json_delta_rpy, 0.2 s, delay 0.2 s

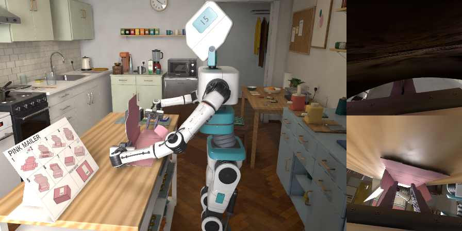R 451 -204 46, 4 91 -41, -99 -1 -11, 40. L 524 100 51, 0 -100 -9, 100 0 0, 2. Base. Camera 163 1542 640, 8 -96 -28, -100 -8 0

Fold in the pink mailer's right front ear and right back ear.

{"right": {"position": {"x": 22.6, "y": 13.5, "z": -0.5}, "rotation": {"roll": 0.1, "pitch": 0.8, "yaw": -0.1}}, "left": {"grip": 0.00}}
